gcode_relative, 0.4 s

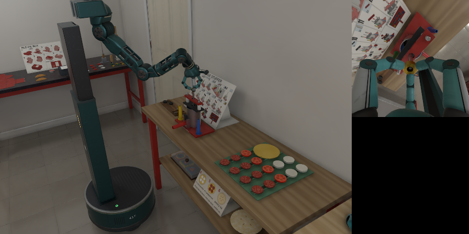R 478 -352 257, 3 0 -100, -99 -14 -3, 25, tips 0 -22 136, 18 11 136, -16 9 136. Base. Camera -345 -1714 906, 40 79 -46, 88 -48 -5

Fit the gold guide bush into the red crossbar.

G91 G1 X-3.5 Y0.0 Z-0.7 A0.0 B0.0 C0.0 S10.1
